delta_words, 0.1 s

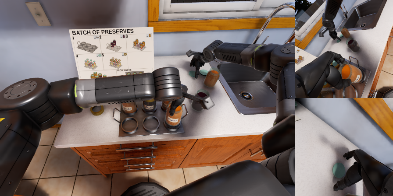R 284 530 665, 0 100 0, 0 0 100, 96, tips 15 -9 124, 24 103 125, 6 103 126, -10 40 66, -22 39 59. L 108 427 316, 0 100 -1, -49 -1 -87, 49, tips 15 -12 124, 24 -75 126, 6 -76 126, -10 -43 56, -22 -42 51. Base. Head -20 50. Camera 565, 0 77 64, 100 0 0

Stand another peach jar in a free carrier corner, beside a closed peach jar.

R left 1 close 1t499500500i500500500m500500500r500500500l500500500 L right 2 down 9 away 1 tipaway 0 close 15t502468493i498516497m500516495r500500500l501501501 B500500500
